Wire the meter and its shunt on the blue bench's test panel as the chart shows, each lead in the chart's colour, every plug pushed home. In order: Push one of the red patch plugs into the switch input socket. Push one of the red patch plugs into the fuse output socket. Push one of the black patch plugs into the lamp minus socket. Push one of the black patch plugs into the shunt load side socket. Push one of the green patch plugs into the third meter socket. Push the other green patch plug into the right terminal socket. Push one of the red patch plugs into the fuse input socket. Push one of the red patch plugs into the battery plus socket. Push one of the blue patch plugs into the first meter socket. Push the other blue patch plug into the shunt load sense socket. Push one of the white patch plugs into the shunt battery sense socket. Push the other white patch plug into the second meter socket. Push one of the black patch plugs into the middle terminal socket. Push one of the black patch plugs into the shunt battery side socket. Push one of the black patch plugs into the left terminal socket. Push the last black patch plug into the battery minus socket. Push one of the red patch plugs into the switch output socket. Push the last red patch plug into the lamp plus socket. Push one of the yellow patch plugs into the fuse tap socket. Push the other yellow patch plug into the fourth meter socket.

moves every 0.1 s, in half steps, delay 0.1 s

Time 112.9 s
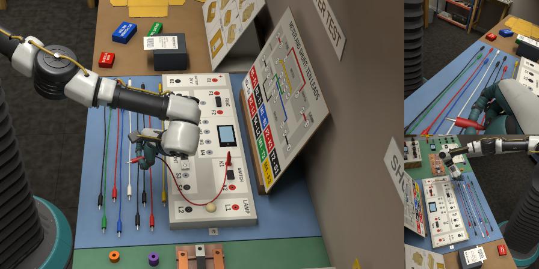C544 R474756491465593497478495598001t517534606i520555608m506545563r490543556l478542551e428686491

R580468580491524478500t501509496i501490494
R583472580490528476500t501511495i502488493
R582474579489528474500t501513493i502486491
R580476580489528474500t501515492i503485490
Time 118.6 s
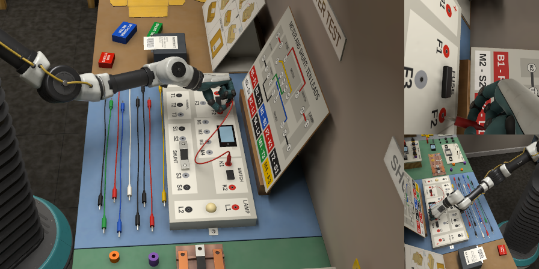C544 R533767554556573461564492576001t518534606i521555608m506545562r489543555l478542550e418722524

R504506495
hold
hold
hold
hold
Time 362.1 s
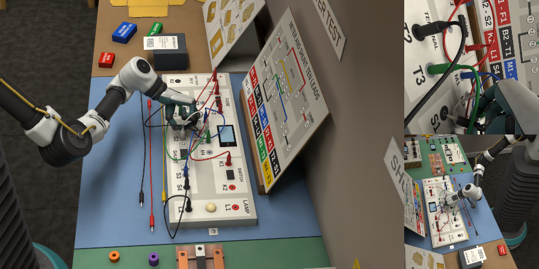C544 R502768531526581448592495539000t516536606i519556608m506545563r490543556l478542551e430727475

hold
R496498505494500499500t503517491i503484490
R494496509490502495500t504518489i504483489
R494498509490502495500
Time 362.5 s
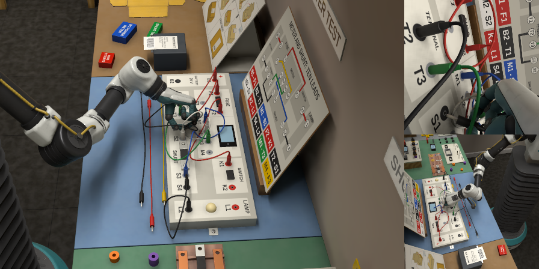C544 R502768531526580446592496539000t516536606i519556608m506545563r490543556l478542551e430728476

R494502506
R498502504496500498500
R498502504
R496500505t503513493i503487492
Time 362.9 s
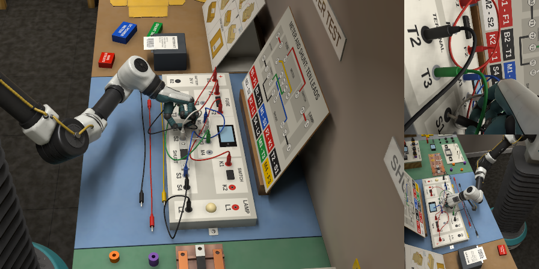C544 R501769533528577443592495538000t517536606i519556608m506545563r490543556l478542551e427730480

R494498509499498498500t502512494i502489493
R493496511498498497500t503514493i503487492
R491496512496498498500t503515491i502485490
R488496515495498496500t504517490i500483488
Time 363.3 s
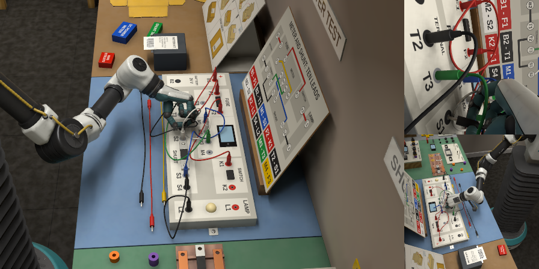C544 R501768534529576442592494539000t516536606i521556608m506545563r490543556l478542551e426731481

R489496516495498496500t504518489i503482488
R490498518495496496500
R492500517496496498500
R492502514
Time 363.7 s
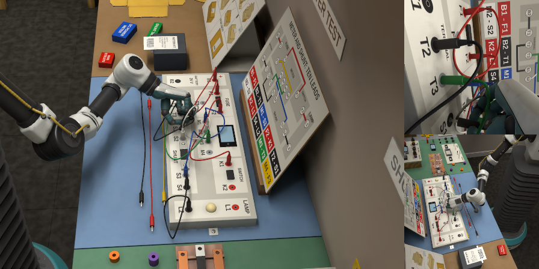C544 R499768536532574440591493541000t515536606i518557609m506545563r490543556l478542551e423733485

R495502510
R495502508500500500500
hold
hold
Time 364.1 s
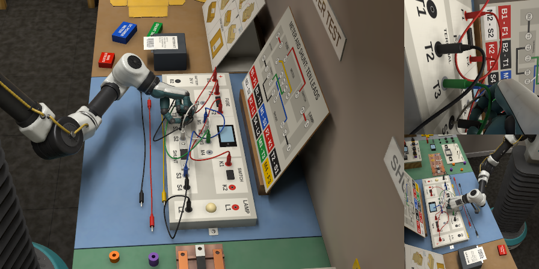C544 R499768537533573440591493541000t514536606i518557609m506545563r490543556l478542551e422734486

R495502503500500493500t506521486i505478484
R493504504500500488500t507527480i506474478
R492506505502500487500t508528479i507473476
R493508504503500489500
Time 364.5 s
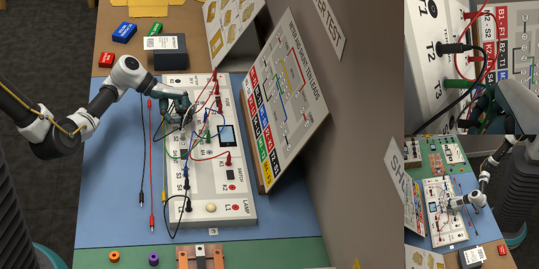C544 R499768538537571440590488541000t514537606i518557609m506545563r490543556l478542551e421735486

R495514503505504490500i507472476
R495518503505508490500
R497516507505518492500
R497520507502528496500
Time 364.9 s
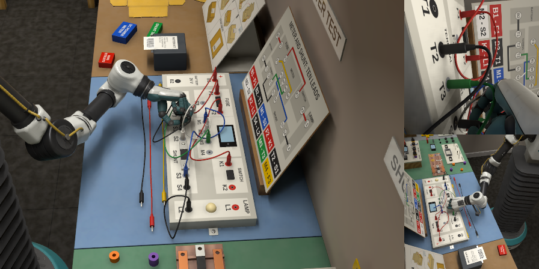C544 R498769537540569440591480537000t513537606i518557609m506545563r490543556l478542551e419736487

R499522506502534499500
R499526506500536500500
R499526506500536500500
R499520506500532500500
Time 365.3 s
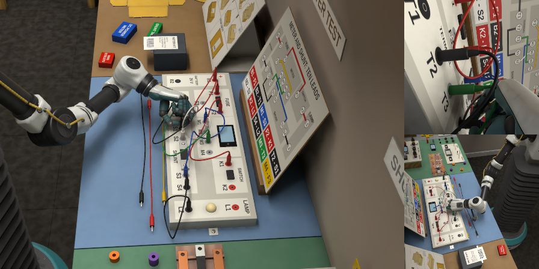C544 R498771538527569433596478516000t512538605i518558609m506545563r490543556l478542551e418736498

R496518505499520503500
R495518503
hold
hold
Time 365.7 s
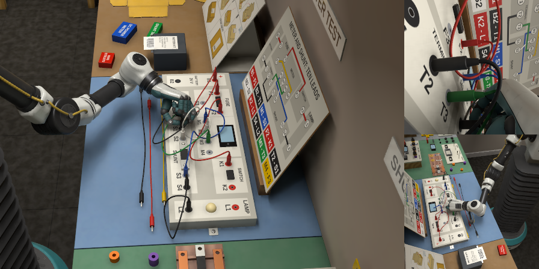C544 R498771538519569431597478505000t511538605i518558609m506545563r490543556l478542551e418734506

R497508502t510524482i506473479m500499501r500500501l500499501
R497500502t508513492i503484489m500499505r500499502l501498502
R497498507t507499500i500500497m500497508r500499505l501499505
R496494512t506493501i499506499m500500507r500498505l501498505
R495484522t507492501i499507499m500501505r500499505
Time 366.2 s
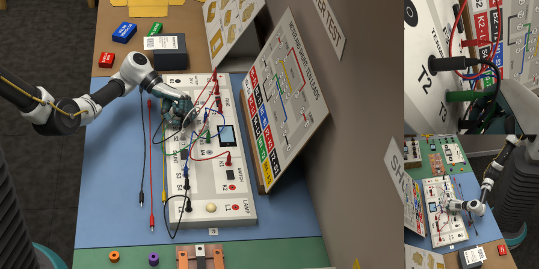C544 R498771538519569431598478505000t512537606i519557609m506544567r490542558l478540553e418734505

R496466528i499506500m500501505r500499504l500500502
R497446530t500498500i499502500l500500502
R496432528502500499500r500500502
R489434524516498499500i500499500r500500502l501499502
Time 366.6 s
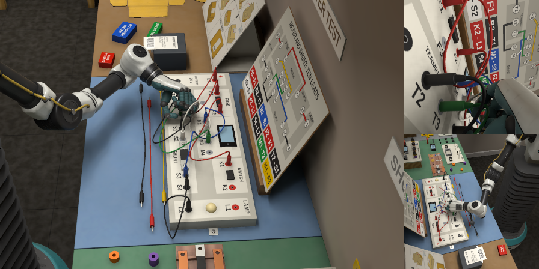C544 R498766543518569430598479505010t519529607i518565608m506544574r490541564l478540557e418732509

R483442522531496500500
R475454520538494500500r500499501
R470460521540492501500
R464468525540492501500
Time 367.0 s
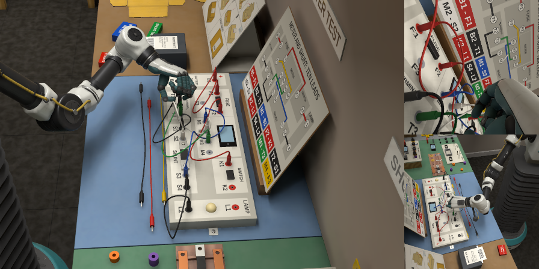C544 R495755548520580443597478504009t517530606i518564608m506544575r490541566l479539559e420732506

R459474533540492501500
R450484541540492503500
R443494545540492503500
R435502550540492501500
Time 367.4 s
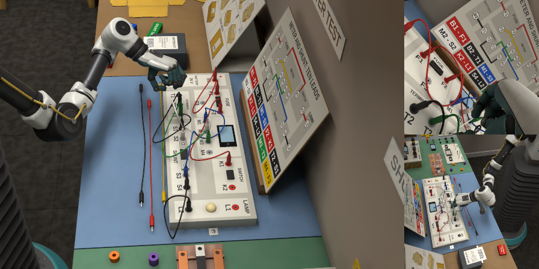C544 R488751555522592468597478503009t517530606i518564608m506544575r490540566l479539559e420734500

R433508551540492501500
R433516551542492502500
R436524552540490503500
R444536549540490503500
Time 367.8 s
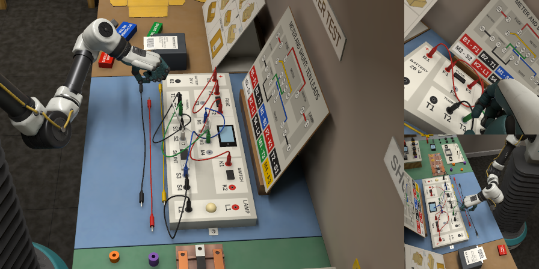C544 R475753566522598496598478503009t517530606i518564608m506544575r490540566l479539559e411739497

R452544548539492506500
R460556546540492508500
R470564547540492508500
R477566543538492507500
